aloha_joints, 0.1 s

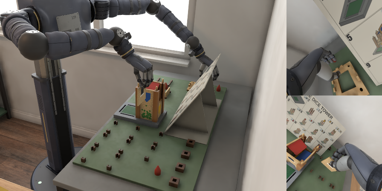R joints 93 22 -95 105 57 -66 65, 535 31 257, 2 0 -100, 90 44 2, 1, tips 16 40 124, 20 57 125, 4 55 125, -12 52 122, -28 53 110. L joints 83 74 -116 74 71 -24 39, 548 585 87, 2 0 -100, -95 -33 -2, 40, tips 15 -19 124, 21 -74 125, 4 -75 125, -12 -75 122, -27 -77 109. Torso joints 764. Base. Camera 1214 -785 784, -56 68 -48, 76 65 2
[1.442, 1.292, -2.016, 1.293, 1.232, -0.412, 0.681, 0.42, 0.015, -0.019, 0.124, 0.021, -0.074, 0.125, 0.004, -0.075, 0.125, -0.012, -0.075, 0.122, -0.027, -0.077, 0.109, 1.617, 0.391, -1.666, 1.828, 0.997, -1.153, 1.134, 0.01, 0.016, 0.040, 0.124, 0.020, 0.057, 0.125, 0.004, 0.055, 0.125, -0.012, 0.052, 0.122, -0.028, 0.053, 0.110, 0.764, 0.000, 0.000, 0.000]

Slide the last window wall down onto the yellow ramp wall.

[1.442, 1.292, -2.016, 1.292, 1.234, -0.411, 0.679, 0.41, 0.015, -0.019, 0.124, 0.021, -0.074, 0.125, 0.004, -0.074, 0.125, -0.012, -0.075, 0.122, -0.027, -0.077, 0.109, 1.666, 0.277, -1.620, 1.755, 1.057, -1.201, 1.132, 0.00, 0.016, 0.055, 0.119, 0.020, 0.050, 0.123, 0.005, 0.050, 0.123, -0.012, 0.050, 0.121, -0.028, 0.053, 0.109, 0.764, 0.000, 0.000, 0.000]
